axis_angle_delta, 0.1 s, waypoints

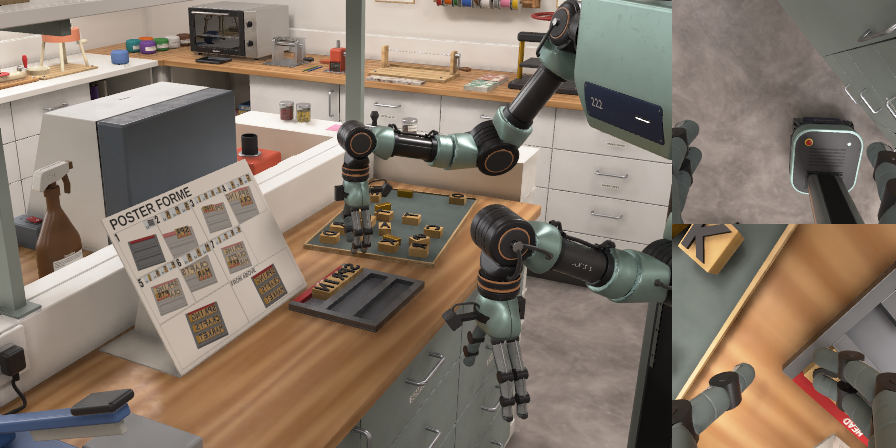R 491 -395 67, 0 -1 -100, -3 100 -1, 45, tips 0 -32 146, 12 31 147, -12 31 147. L 497 281 107, 0 0 -100, 0 -100 0, 126, tips 0 75 145, 12 -74 147, -12 -74 147. Base. Camera 1017 1224 760, -27 -89 -36, -96 29 0

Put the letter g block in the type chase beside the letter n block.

right position: -2.1 -5.8 0.0; rotation: 0.00 0.01 -1.00 15.6; gripper: 4.5; thumb: 0.0 0.1 0.0; index: 0.0 0.0 0.0; middle: 0.0 0.0 0.0
left position: 0.0 0.0 0.0; rotation: 0.37 -0.93 -0.03 0.1
base: 0.0 0.0 0.0
